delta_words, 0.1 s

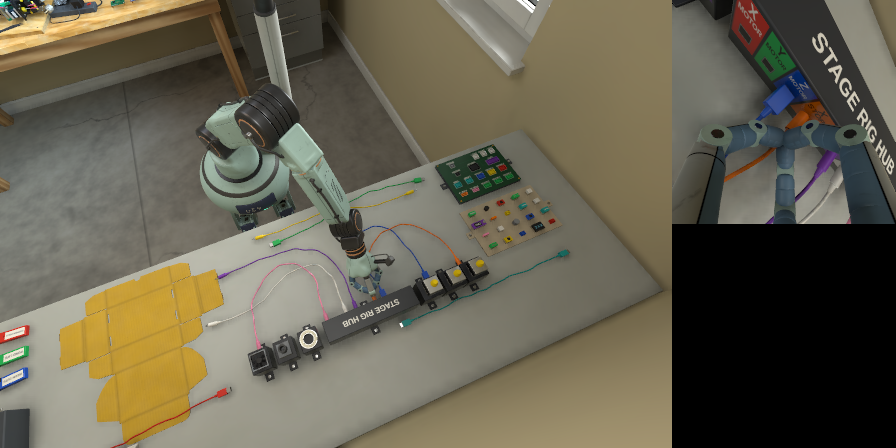R 66 985 250, 29 78 -55, -72 -20 -66, 0, tips 0 -8 133, 6 4 131, -7 6 134. Base. Camera 1019, -4 90 44, 100 4 0

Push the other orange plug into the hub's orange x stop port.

R tipaway 0 open 5t500515489i486491487m518488483
